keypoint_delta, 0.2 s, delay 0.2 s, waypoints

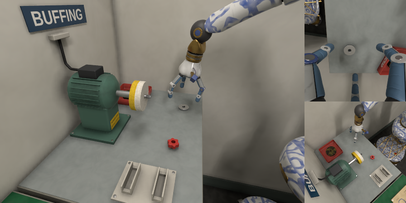R 134 335 640, -14 99 9, -83 -16 54, 114, tips 0 -65 146, 56 33 147, -57 33 147. Base. Camera 427, 0 51 86, 100 0 0

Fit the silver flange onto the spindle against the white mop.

R496507528528481478537524483t500500500i500500500m500500500 B499500500
